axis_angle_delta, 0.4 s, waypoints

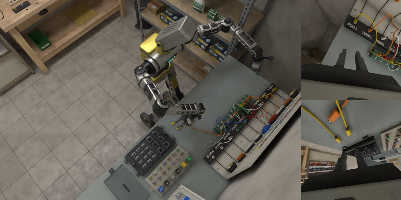R 411 -246 931, -30 -61 -73, 90 -44 0, 28. L 581 437 1012, 39 11 -91, 27 -96 0, 28. Base. Camera 726 -736 2469, -34 29 -89, 71 70 -5

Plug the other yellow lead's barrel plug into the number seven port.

right position: 1.1 1.0 -6.1; rotation: 0.81 -0.46 0.37 2.9
left position: 0.0 0.0 0.0
base: 0.0 0.0 0.0
